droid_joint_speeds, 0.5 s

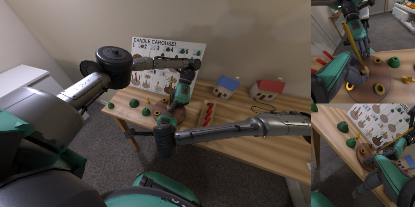R joints 91 9 -107 122 35 -86 104, 331 106 30, 3 0 -100, 96 29 3, 96, tips 15 -12 123, 21 106 124, 4 107 125, -13 107 122, -28 104 102. L joints 94 12 -107 55 122 -109 -108, 463 113 49, -14 38 -91, 93 36 0, 16, tips 15 -26 124, 16 -68 126, 7 -45 62, -10 -43 55, -22 -42 51. Torso joints 227. Base. Head 23 42. Camera 137 32 473, 58 29 -76, 38 -92 -6

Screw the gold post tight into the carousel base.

[0.00, 0.00, 0.00, 0.00, 0.00, 0.00, 0.00, 0.00, 0.000, 0.000, 0.000, 0.000, 0.000, 0.000, 0.000, 0.000, 0.000, 0.000, 0.000, 0.000, 0.000, 0.000, 0.000, -0.05, 0.81, 0.17, 0.62, 0.40, 1.02, 1.44, 0.80, 0.001, 0.002, 0.000, 0.000, -0.002, 0.000, 0.000, 0.002, 0.012, 0.001, 0.003, 0.012, 0.000, 0.003, 0.010, 0.000, 0.000, 0.000, 0.000, 0.00, 0.00]
